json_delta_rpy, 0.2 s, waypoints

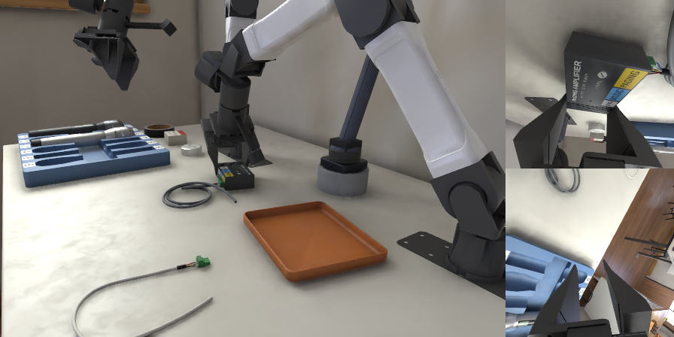R 351 -289 205, 40 40 -82, 54 62 56, 41. L 164 -172 19, -12 -43 -89, 96 -28 1, 60. Camera 535 490 277, -51 -80 -32, -84 54 1

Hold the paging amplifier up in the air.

{"right": {"position": {"x": -0.5, "y": 1.3, "z": 0.0}, "rotation": {"roll": 0.1, "pitch": 0.2, "yaw": 0.1}}, "left": {"position": {"x": -0.1, "y": 0.0, "z": 0.0}, "rotation": {"roll": 0.1, "pitch": 0.0, "yaw": 0.0}, "grip": 0.66}}
